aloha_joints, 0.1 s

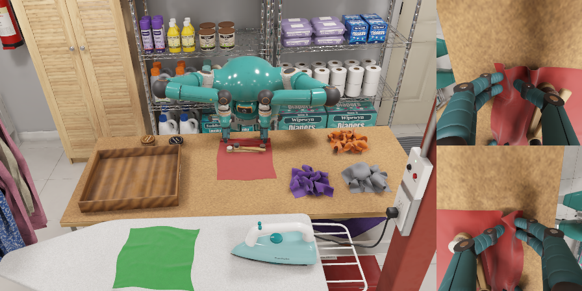R joints 131 68 -84 127 106 -83 -92, 396 -116 16, 0 -1 -100, -100 2 0, 16, tips 0 -16 144, 12 17 145, -12 18 145. L joints 120 58 -70 122 -79 92 92, 406 76 16, 0 0 -100, 100 2 0, 16, tips 0 16 144, 12 -18 145, -12 -18 145. Torso joints 333. Base. Camera 1967 -32 1102, -81 -6 -58, -4 100 -5
[2.095, 1.012, -1.222, 2.127, -1.377, 1.606, 1.612, 0.13, 0.000, 0.016, 0.144, 0.012, -0.018, 0.145, -0.012, -0.018, 0.145, 2.281, 1.181, -1.468, 2.224, 1.841, -1.443, -1.604, 0.13, 0.000, -0.016, 0.144, 0.012, 0.017, 0.145, -0.012, 0.018, 0.145, 0.333, 0.000, 0.000, 0.000]

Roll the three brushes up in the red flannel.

[2.092, 1.012, -1.225, 2.126, -1.384, 1.605, 1.611, 0.00, 0.000, 0.006, 0.141, 0.012, -0.009, 0.143, -0.012, -0.009, 0.143, 2.279, 1.179, -1.470, 2.222, 1.836, -1.442, -1.604, 0.04, 0.000, -0.009, 0.141, 0.012, 0.011, 0.144, -0.012, 0.011, 0.144, 0.333, 0.000, 0.000, 0.000]
